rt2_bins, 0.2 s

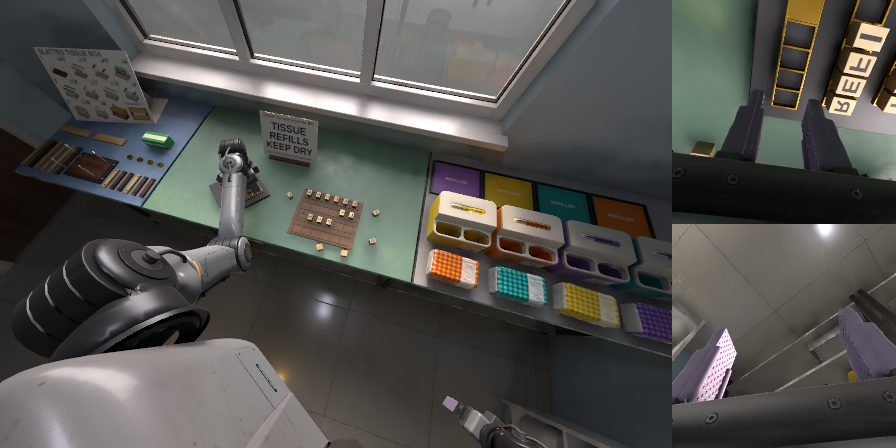R 280 -370 887, 0 0 -100, 0 100 0, 94. L 332 654 866, 0 1 -100, 22 98 0, 36. Base. Head 45 66. Camera 202 42 1652, 29 29 -91, 71 -71 0

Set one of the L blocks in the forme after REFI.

0 128 128 128 128 128 128 0 153 96 127 128 128 128 158 128 128 128 128 128
